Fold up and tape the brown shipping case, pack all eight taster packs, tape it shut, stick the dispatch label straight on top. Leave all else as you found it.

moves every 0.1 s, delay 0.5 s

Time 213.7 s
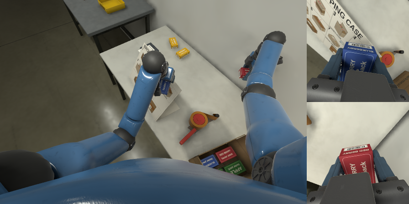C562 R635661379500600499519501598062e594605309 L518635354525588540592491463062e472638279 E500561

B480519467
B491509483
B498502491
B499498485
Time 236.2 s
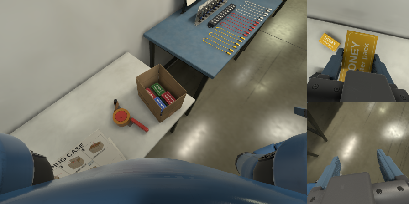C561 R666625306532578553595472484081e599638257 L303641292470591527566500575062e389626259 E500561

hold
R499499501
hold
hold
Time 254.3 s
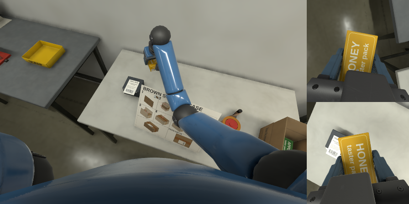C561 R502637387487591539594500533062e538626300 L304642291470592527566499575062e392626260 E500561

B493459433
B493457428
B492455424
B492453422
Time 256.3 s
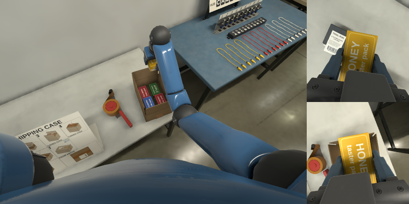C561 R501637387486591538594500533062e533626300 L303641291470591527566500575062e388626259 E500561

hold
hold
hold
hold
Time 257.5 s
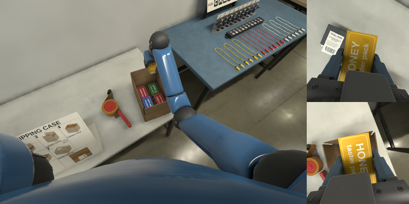C561 R501648387487592538594500534062e536629297 L303641291470591527566500575062e389626259 E500561

R501520500 L522499510500502500500
R502541500500499500500 L543499521500503500500
R504549501 L550500525500503500500
R505548501 L550499525500504500500
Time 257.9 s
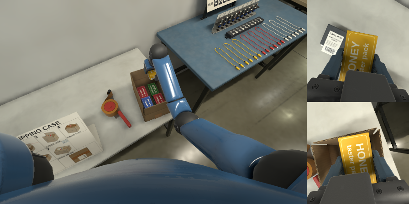C561 R501657388486591538594500534062e536631295 L303641291470591527566500575062e389626258 E500561

R504548500 L549500524500504500500
R503547500 L548500523501504501500
R501544500 L548500524502504502500
R501540499 L548500525503503502500
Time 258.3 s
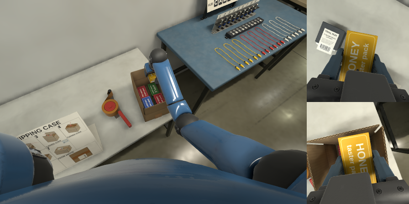C561 R501672388486592538594500535062e538633293 L318641299471591528569500572062e398632261 E500561

R501530499 L548500525503503503500
R501519500501500501510 L549499524503504503500
R501509500500500500507 L549499524503504502500
R501502499500500500500 L548500524502504501500
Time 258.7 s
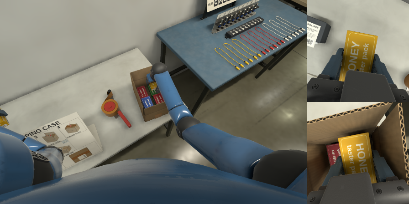C561 R502691388486592538594500535062e539634292 L337641308470591530573501569062e412639263 E500561

L548500524502504500500
R500497499 L548500524502504500500
R500487499 L549500525502505500500
R500475500 L549500525502505500500
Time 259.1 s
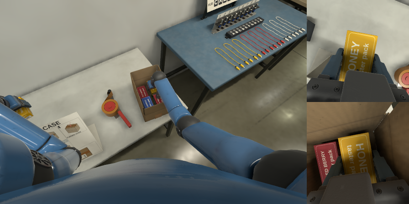C561 R502703388486591538594500535062e538633292 L358641319468588536576502565062e425644262 E500561

R499466499 L549499524502505499500
R498461499 L548499524501505499500
R497458499 L548500523501504499500
R497457499 L549501524501504498500
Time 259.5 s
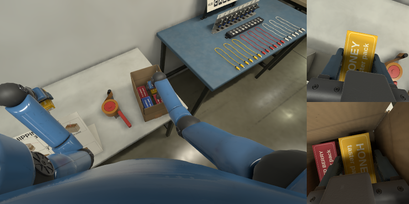C561 R503701388486591539594500535069e539634292 L380642330469586540580501560062e435647262 E500561

R497457499 L549502524500505498500
R497457499 L548503524498505498500
R497457499 L548505524497504498500
R501460500500501500500 L549507523497503498500
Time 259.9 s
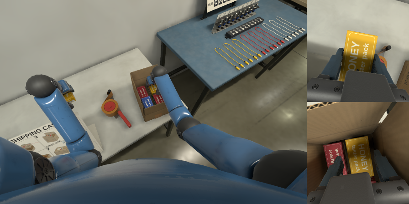C561 R502686388486591539594500535069e539634291 L402642341472586543584499554062e441647263 E500561

R519475504500504500500 L548509522496503498500
R539493507499507500500 L547510521495504498500
R548500508499509500500 L548510522496504499500
R549500508500509500500 L548510523497504499500
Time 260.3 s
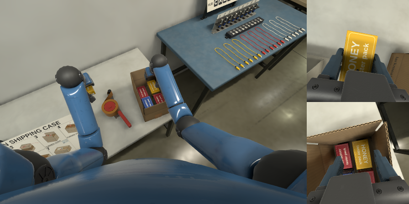C561 R501666388486591539594500535069e537632293 L423643352477587544587498549062e446646269 E500561

R548500508500509500500 L548510523499504499500
R547500508500509500500 L547510523500504500500
R547499508500509499500 L547510523500504500500
R547499507500509499500 L547510523500504499500
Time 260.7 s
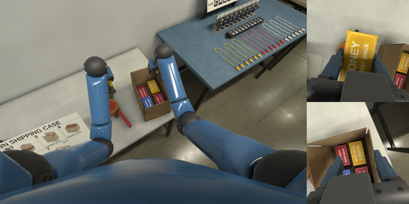C561 R512658390489591539596500527069e542632295 L445648362481590539589499545062e453643277 E500561

R547500508500509500500 L547510523501504499500
R547500508500509500500 L544509522501504500500
R547500507500509500500 L526505513
R544500506500509499500 L508500504
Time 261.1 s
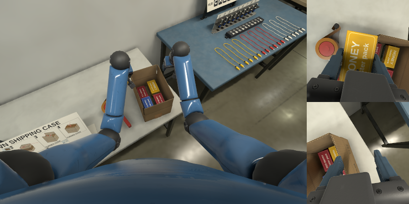C561 R536658394495591540599500512069e549633296 L469654374483591537592501539062e460639285 E500561

R526499503
R507498501501502500500
hold
hold
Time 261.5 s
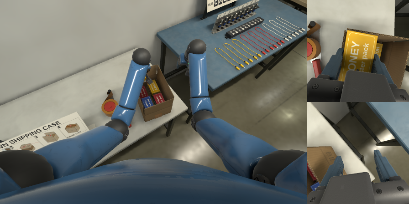C561 R554658397500591540600500500069e557631298 L486657382485591538594501535062e468634291 E500561

hold
hold
L500500500
R500499499 L500500500
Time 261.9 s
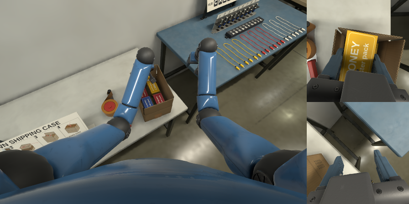C561 R564658398503591541600500493069e559631299 L487657382486591539594500535062e468634291 E500561

L500499500
hold
hold
R493497479501497500477 L498520500
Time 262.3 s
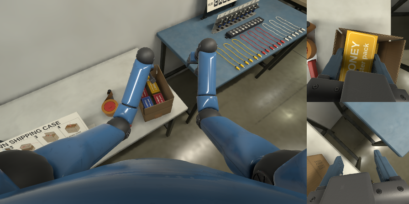C561 R564658398503591541600500493069e559631299 L486658382486591539594500535062e467634291 E500561

R485494459502494500460 L496541501
R482494451503494500460 L496548499
R482493450503494500460 L496547497
R482494451502494501460 L496548497
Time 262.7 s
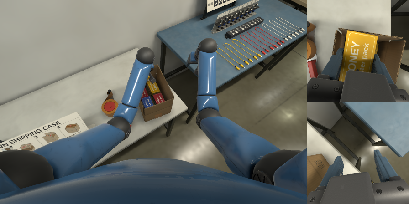C561 R564658398503591541600500493069e559631299 L487658382486591539594500535062e468634291 E500561

R481495453502494501464 L497548498
R480497454502494500500 L498546499
R477497454502494500500 L499541499
R474498454502494501500 L500529499
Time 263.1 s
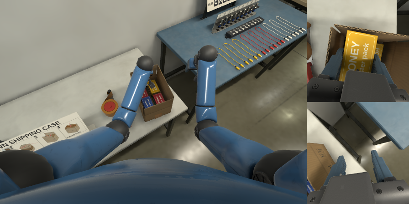C561 R558655381500590544600500501043e557641282 L485675383485591538594500535062e465637286 E500561

R472499455502494501500 L500519499500500499510
R470500457502493500500 L500509499500500500507
R468502459502493500500
R465507463502494501500
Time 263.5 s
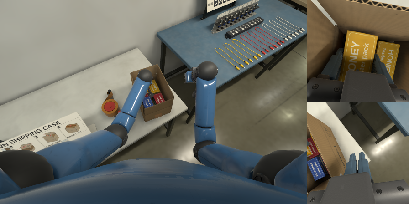C561 R549653361495588548600500510000e555647264 L484696382485591538594500535062e464638285 E500561

R463512467503494501500 L499499500
R462520474503494501500 L499487500
R461526480502494501500 L500474500
R461530485502493501500 L501466500
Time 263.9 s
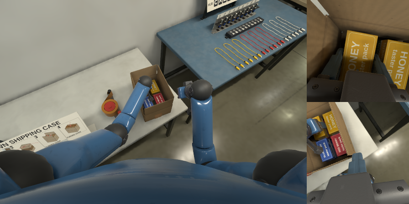C561 R536653341490586551598500519000e556650247 L484703382485591539594500535071e465638286 E500561

R464530489502494501500 L502462500
R478519494502496501500 L503459501
L503457502
R499501500 L503457501500500500500
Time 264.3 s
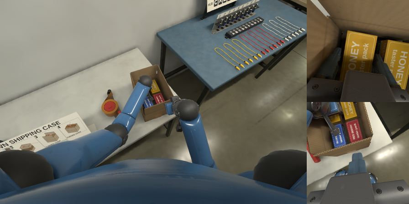C561 R520660328485583553596500528000e562649234 L484699382485591539594500535072e464638285 E500561

L503457501
L503456501
L502459501499502500510
L501473502497511501500
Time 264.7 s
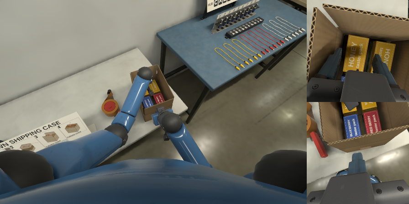C561 R508670324481582554594499534000e565649233 L485679383486591539594500534069e465638286 E500561

L499487503494520503519
L498491504493524503500
L498492503493525503525
L498493503493524503500
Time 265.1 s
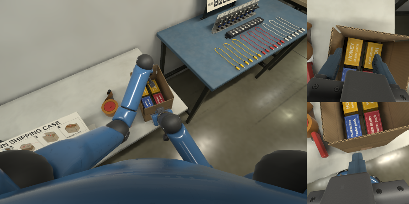C561 R508670324480582554594500535000e565649233 L486660383486591539594500533069e467635291 E500561

L497494503493524503500
L497495504493525503500
L496498505494525504500
L495500506494525503500
